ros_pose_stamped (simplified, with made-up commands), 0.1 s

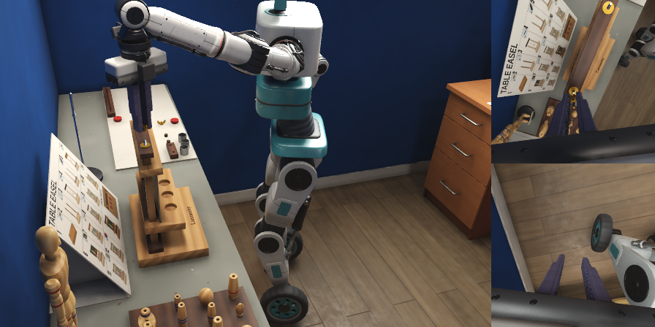R 20 -341 467, 0 0 -100, 0 100 0, 36. L 393 644 1206, 0 0 -100, -66 -75 0, 14. Base. Camera 127 1608 1728, 2 -84 -54, -100 -4 3
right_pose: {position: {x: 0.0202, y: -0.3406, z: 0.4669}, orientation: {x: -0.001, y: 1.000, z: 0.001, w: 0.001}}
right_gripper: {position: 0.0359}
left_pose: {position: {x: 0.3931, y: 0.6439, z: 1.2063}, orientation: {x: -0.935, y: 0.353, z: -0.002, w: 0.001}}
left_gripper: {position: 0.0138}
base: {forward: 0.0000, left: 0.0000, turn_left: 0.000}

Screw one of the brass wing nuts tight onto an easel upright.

right_pose: {position: {x: 0.0204, y: -0.3403, z: 0.4667}, orientation: {x: -0.001, y: 1.000, z: 0.001, w: 0.001}}
left_pose: {position: {x: 0.3930, y: 0.6433, z: 1.1956}, orientation: {x: -0.936, y: 0.353, z: -0.002, w: 0.001}}
left_gripper: {position: 0.0000}
